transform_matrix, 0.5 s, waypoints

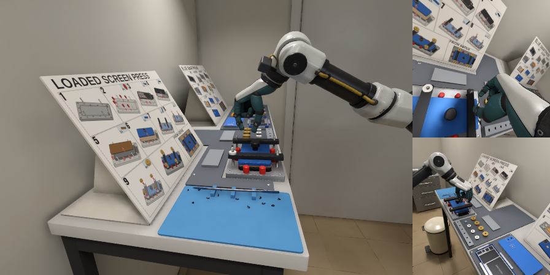R 632 -422 76, 1 -3 -100, 78 -63 3, 13, tips 15 27 125, 16 67 126, 7 44 71, -10 40 64, -22 40 57. Base. Camera 719 171 240, 5 -95 -31, -100 -4 -6
matrix: 0.625 0.780 0.014 0.632 0.780 -0.625 -0.026 -0.422 -0.011 0.027 -1.000 0.076; gripper: 0.013; thumb: 0.015 0.027 0.125; index: 0.016 0.067 0.126; middle: 0.007 0.044 0.071; ring: -0.010 0.040 0.064; little: -0.022 0.040 0.057
base: 0.000 0.000 0.000

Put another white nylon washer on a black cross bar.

matrix: 0.632 0.775 0.013 0.582 0.775 -0.632 -0.013 -0.525 -0.002 0.018 -1.000 0.063; gripper: 0.014; thumb: 0.015 0.026 0.125; middle: 0.006 0.043 0.074; ring: -0.010 0.041 0.065; little: -0.022 0.039 0.060
